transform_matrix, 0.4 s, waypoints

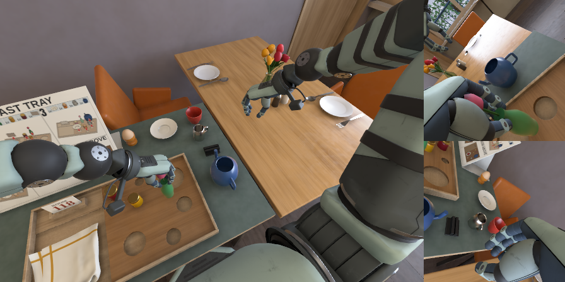R 429 -331 203, -1 1 -100, 76 65 0, 20, tips 13 23 105, 18 56 106, 3 55 105, -10 56 102. L 361 -9 144, -3 -1 -100, -11 99 -1, 11, tips 13 -25 104, 19 -49 105, 3 -48 105, -11 -44 102. Base. Head -26 53. Camera 120 -33 602, 54 -26 -80, -44 -90 0
right matrix: -0.649 0.761 -0.007 0.429 0.761 0.649 0.005 -0.331 0.008 -0.002 -1.000 0.203; gripper: 0.020; thumb: 0.013 0.023 0.105; index: 0.018 0.056 0.106; middle: 0.003 0.055 0.105; ring: -0.010 0.056 0.102
left matrix: -0.994 -0.109 -0.034 0.361 -0.108 0.994 -0.013 -0.009 0.035 -0.009 -0.999 0.144; gripper: 0.011; thumb: 0.013 -0.025 0.104; index: 0.019 -0.049 0.105; middle: 0.003 -0.048 0.105; ring: -0.011 -0.044 0.102
base: 0.000 0.000 0.000
head: -0.457 0.926

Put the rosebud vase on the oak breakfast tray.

right matrix: -0.649 0.761 -0.006 0.429 0.761 0.649 0.004 -0.331 0.007 -0.002 -1.000 0.203; thumb: 0.013 0.022 0.104; index: 0.018 0.055 0.106
left matrix: -0.993 -0.109 -0.034 0.437 -0.109 0.994 -0.008 0.052 0.035 -0.005 -0.999 0.130; gripper: 0.000; thumb: 0.015 -0.043 0.098; index: 0.017 -0.038 0.101; middle: 0.003 -0.042 0.103
